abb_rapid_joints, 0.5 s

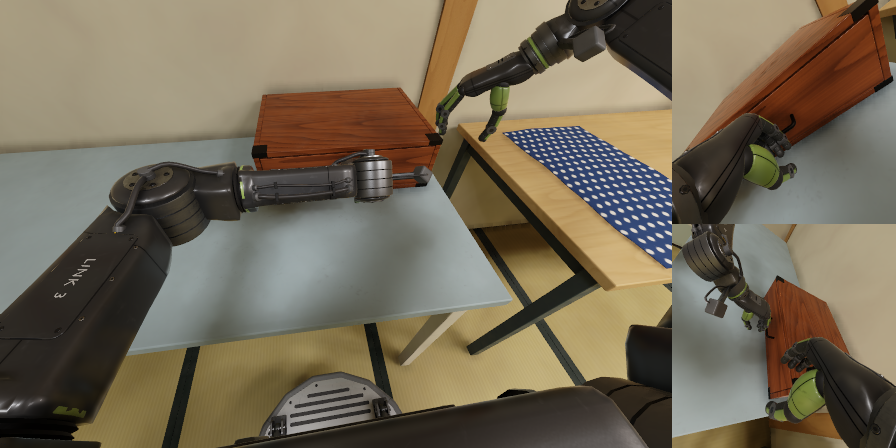R joints 116 59 -101 72 126 -79 -45, 521 -336 218, -1 1 -100, 51 86 0, 63, tips 15 8 124, 21 86 125, 4 86 125, -12 86 121, -28 88 109. L joints 87 -3 -93 84 36 -85 90, 541 -126 62, 25 0 -97, -97 0 -25, 19, tips 15 -29 125, 21 -65 126, 4 -60 124, -12 -64 121, -28 -68 110. Torso joints 259. Base. Head -8 49. Camera 96 -13 465, 65 -9 -75, -14 -99 0
T_ROB_R: MoveAbsJ [116.2,58.6,-101.0,72.2,125.8,-79.1,-44.6], vmax, fine, tool0;
T_ROB_R: g_MoveTo 62.7;
T_ROB_R: Set_thumb [15.2,8.0,124.2];
T_ROB_R: Set_index [21.2,85.7,125.0];
T_ROB_R: Set_middle [3.9,85.8,125.0];
T_ROB_R: Set_ring [-12.2,86.1,121.3];
T_ROB_R: Set_little [-27.9,88.2,109.3];
T_ROB_L: MoveAbsJ [87.1,-3.1,-93.0,83.6,35.7,-85.4,90.5], vmax, fine, tool0;
T_ROB_L: g_MoveTo 18.7;
T_ROB_L: Set_thumb [14.9,-28.7,124.5];
T_ROB_L: Set_index [21.2,-65.0,125.8];
T_ROB_L: Set_middle [4.2,-59.8,124.1];
T_ROB_L: Set_ring [-12.3,-64.5,121.0];
T_ROB_L: Set_little [-27.8,-67.6,109.7];
Set_torso [259.2];
Set_base [0.0,0.0,0.0];
Set_head [-8.0,49.1];

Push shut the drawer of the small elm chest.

T_ROB_R: MoveAbsJ [116.5,58.5,-100.9,72.2,125.8,-79.3,-44.4], vmax, fine, tool0;
T_ROB_R: g_MoveTo 62.8;
T_ROB_R: Set_thumb [15.2,7.8,124.0];
T_ROB_R: Set_index [21.3,86.4,125.1];
T_ROB_R: Set_middle [3.9,85.9,124.9];
T_ROB_R: Set_ring [-12.3,87.0,121.2];
T_ROB_R: Set_little [-28.0,88.0,109.5];
T_ROB_L: MoveAbsJ [91.5,6.0,-86.0,101.0,47.7,-95.7,90.9], vmax, fine, tool0;
T_ROB_L: g_MoveTo 77.4;
T_ROB_L: Set_thumb [15.0,-5.2,124.4];
T_ROB_L: Set_index [21.2,-89.0,125.8];
T_ROB_L: Set_middle [4.2,-98.5,124.3];
T_ROB_L: Set_ring [-12.8,-90.2,121.5];
T_ROB_L: Set_little [-28.0,-91.4,108.6];
Set_torso [257.1];
Set_base [0.5,-0.1,0.0];
